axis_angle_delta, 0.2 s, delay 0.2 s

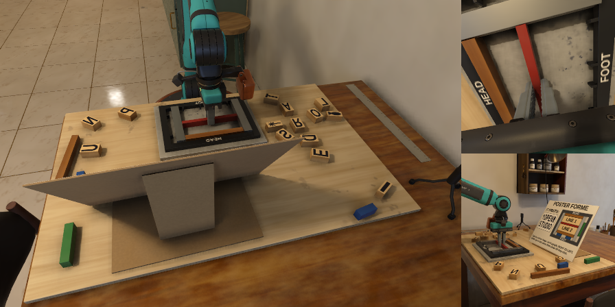R 533 117 45, 0 1 -100, -95 -31 0, 11. Camera 1215 202 593, -70 -2 -71, -6 100 3

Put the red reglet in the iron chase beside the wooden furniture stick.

position: 0.0 0.1 -0.2; gripper: 0.0
